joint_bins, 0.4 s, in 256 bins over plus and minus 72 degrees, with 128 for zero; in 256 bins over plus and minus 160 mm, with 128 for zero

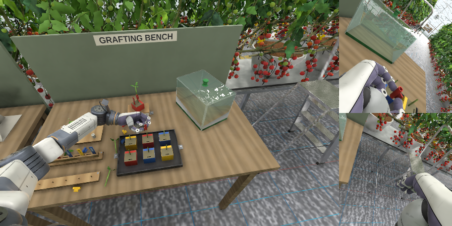R joints 51 116 -38 111 108 -62 5, 393 -517 411, 0 0 -100, 100 0 0, 96, tips 15 -12 123, 21 106 124, 4 106 125, -13 107 122, -28 104 102. L joints 33 46 -42 63 138 -70 -17, 534 233 119, -42 -87 -25, -90 42 6, 7, tips 18 -29 107, 19 -58 108, 6 -44 65, -10 -42 57, -22 -41 52. Torso joints 770. Base. Head 15 45. Camera 129 21 665, 68 18 -71, 26 -97 0

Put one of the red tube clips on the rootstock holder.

128 128 128 128 128 128 128 255 128 128 128 128 128 128 128 128 128 128 128 128 128 128 128 128 128 128 127 128 128 128 11 127 129 128 128 127 128 128 128 130 128 129 129 129 129 130 128 128 128 128 128 128
